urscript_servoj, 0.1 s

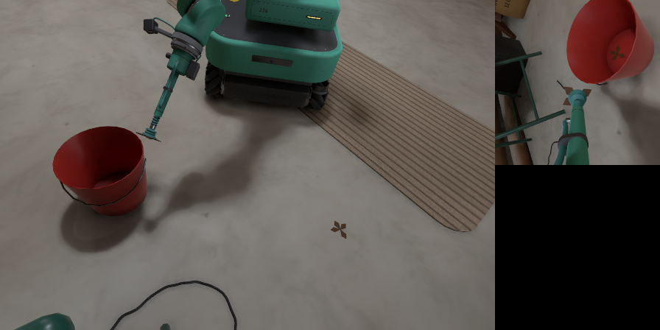R joints 23 27 41 88 5 -29 -105, 714 -276 236, 70 -28 -66, -71 -14 -69, 0. Torso joints 5. Camera 1112 -60 685, -62 3 -78, -9 99 10
servoj([0.4069, 0.4650, 0.7237, 1.5362, 0.0865, -0.5089, -1.8268])
rq_move(255)
set_torso([0.005])

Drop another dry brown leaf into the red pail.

servoj([0.4625, 0.5410, 0.7005, 1.4523, 0.1165, -0.4813, -1.8650])
